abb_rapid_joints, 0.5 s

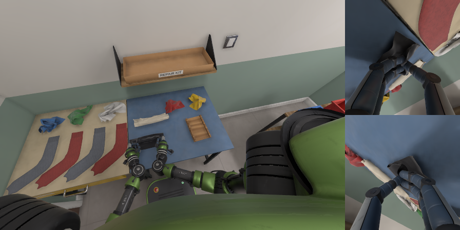R joints -59 -11 87 -84 -77 -51, 429 -2 812, 72 5 -69, -59 57 -57, 0, tips 0 -7 145, 12 2 146, -12 3 147. L joints -28 -29 100 -96 -46 -46, 430 170 812, 72 -6 -69, 60 56 57, 0, tips 0 9 145, 12 -2 146, -12 -2 147. Torso joints 678. Base. Camera 98 -15 1669, 51 -12 -85, -23 -97 0
T_ROB_R: MoveAbsJ [-59.4,-11.3,87.4,-83.5,-76.9,-50.9], vmax, fine, tool0;
T_ROB_R: g_MoveTo 0.0;
T_ROB_R: Set_thumb [0.0,-7.5,145.2];
T_ROB_R: Set_index [11.5,2.5,146.1];
T_ROB_R: Set_middle [-11.5,2.7,147.3];
T_ROB_L: MoveAbsJ [-27.6,-28.6,99.7,-95.7,-45.5,-45.9], vmax, fine, tool0;
T_ROB_L: g_MoveTo 0.0;
T_ROB_L: Set_thumb [0.0,8.8,144.8];
T_ROB_L: Set_index [11.5,-2.4,145.8];
T_ROB_L: Set_middle [-11.5,-2.4,147.1];
Set_torso [677.7];
Set_base [0.0,0.0,0.0];

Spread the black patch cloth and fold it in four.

T_ROB_R: MoveAbsJ [-57.0,-10.0,86.5,-85.6,-75.0,-51.0], vmax, fine, tool0;
T_ROB_R: g_MoveTo 0.3;
T_ROB_R: Set_thumb [0.0,20.5,127.9];
T_ROB_R: Set_index [11.5,-17.7,134.2];
T_ROB_R: Set_middle [-11.5,-21.1,133.5];
T_ROB_L: MoveAbsJ [-25.1,-26.7,98.8,-98.1,-43.6,-44.7], vmax, fine, tool0;
T_ROB_L: g_MoveTo 0.5;
T_ROB_L: Set_thumb [0.0,-18.3,128.8];
T_ROB_L: Set_index [11.5,16.4,134.1];
T_ROB_L: Set_middle [-11.5,21.4,133.5];
Set_base [-0.1,0.1,0.0];
